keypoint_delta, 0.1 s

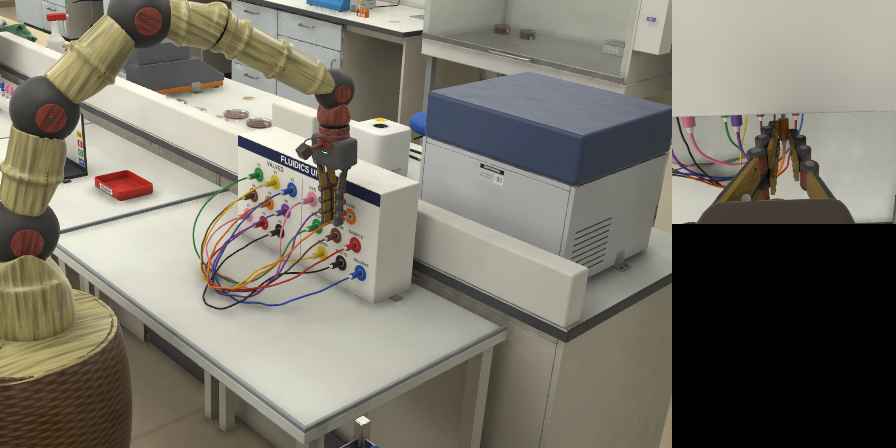R 28 695 1663, 5 100 3, 68 -1 -73, 12. Base. Camera 889, 2 39 92, 100 -4 0

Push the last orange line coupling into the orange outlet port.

R505501503509499492492500510 B500500500
